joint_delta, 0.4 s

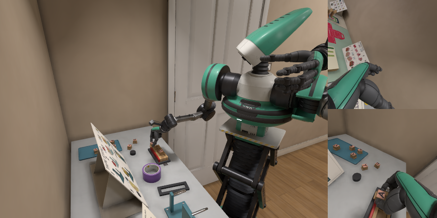R joints -32 17 22 132 -15 -99 108, 233 -477 76, 26 -13 -96, -42 -91 1, 9, tips 16 29 124, 16 60 125, 7 45 62, -10 43 56, -22 41 51. L joints 74 62 -25 136 -119 74 -39, 428 134 633, 54 -84 -8, -82 -55 19, 96, tips 15 12 123, 21 -106 124, 4 -106 125, -13 -107 122, -28 -104 102. Torso joints 356. Base. Camera 970 243 718, -71 -60 -38, -65 76 -1

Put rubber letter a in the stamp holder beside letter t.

R496499506499505506499491t502517495i503484494m500500500r500499500l500500500 L510492495504496511506500 B524533459
